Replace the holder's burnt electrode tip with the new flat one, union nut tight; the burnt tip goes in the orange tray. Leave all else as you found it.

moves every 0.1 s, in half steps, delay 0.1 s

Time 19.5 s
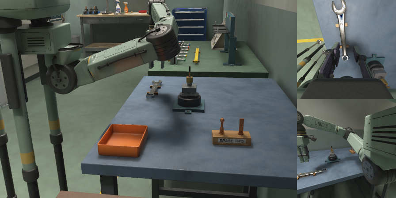C519 R511574591500600501595500470038e511540505

R554458412498544500500e475482426
R558466405498548500500e472486423
R556470407500546500500e470488429
R556470407500546500500e469488435
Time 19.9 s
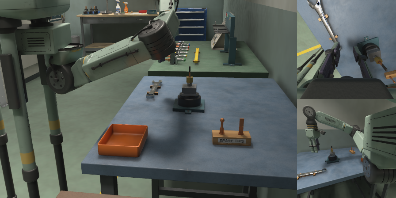C519 R522566573500600501581501442038e506537489

R556470407498546501500e467486442
R556470407498548501500
R555472409498546500500
R552476416499542498500
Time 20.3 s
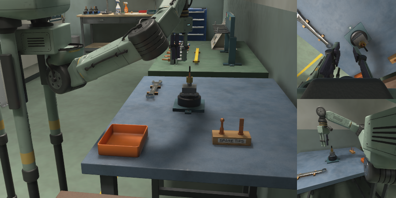C519 R533560554499600501558501419038e499535478

R542492430498534500500
R525514459500520500500e485502476
R513524482500510500500e494506484
R503516495
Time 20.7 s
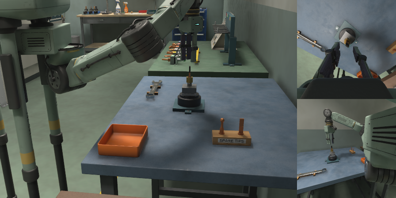C519 R539561544499600501543501410038e496535472

hold
hold
hold
R500516502
R498536501498502500500
